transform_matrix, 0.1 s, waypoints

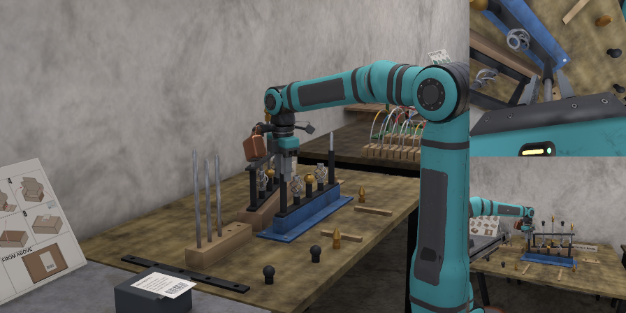R 582 -103 939, 0 0 -100, -94 35 0, 35. Base. Camera -493 1232 1410, 67 -70 -23, -73 -68 -3
matrix: -0.347 -0.938 -0.001 0.582 -0.938 0.347 -0.001 -0.103 0.002 0.001 -1.000 0.939; gripper: 0.035
base: 0.000 0.000 0.000

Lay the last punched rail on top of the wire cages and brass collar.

matrix: -0.347 -0.938 0.000 0.582 -0.938 0.347 -0.001 -0.102 0.001 0.000 -1.000 1.009; gripper: 0.036
base: 0.000 0.001 0.000
